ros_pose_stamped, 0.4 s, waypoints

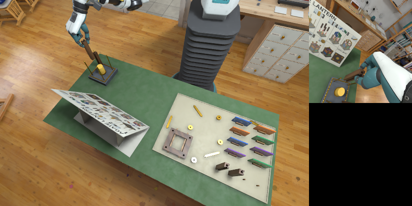R 472 -634 314, 2 -2 -100, 90 -43 2, 5, tips 16 33 124, 16 61 125, 6 45 63, -10 43 56, -22 42 51. Base. Camera 990 -141 823, -45 -14 -88, -22 97 -4
pose: {position: {x: 0.4721, y: -0.6335, z: 0.3135}, orientation: {x: 0.846, y: 0.534, z: 0.001, w: 0.014}}
gripper: {position: 0.0055}
thumb: {thumb_x: 0.0160, thumb_y: 0.0326, thumb_z: 0.1242}
index: {index_x: 0.0157, index_y: 0.0615, index_z: 0.1253}
middle: {middle_x: 0.0064, middle_y: 0.0448, middle_z: 0.0629}
ring: {ring_x: -0.0098, ring_y: 0.0430, ring_z: 0.0557}
little: {little_x: -0.0216, little_y: 0.0415, little_z: 0.0511}
base: {forward: 0.0000, left: 0.0000, turn_left: 0.000}

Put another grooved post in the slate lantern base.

pose: {position: {x: 0.4822, y: -0.6260, z: 0.2705}, orientation: {x: 0.788, y: 0.615, z: 0.008, w: 0.013}}
gripper: {position: 0.0000}
thumb: {thumb_x: 0.0179, thumb_y: 0.0488, thumb_z: 0.1191}
index: {index_x: 0.0183, index_y: 0.0450, index_z: 0.1196}
middle: {middle_x: 0.0064, middle_y: 0.0448, middle_z: 0.0628}
ring: {ring_x: -0.0099, ring_y: 0.0428, ring_z: 0.0556}
little: {little_x: -0.0210, little_y: 0.0407, little_z: 0.0519}
base: {forward: -0.0001, left: 0.0000, turn_left: -0.001}
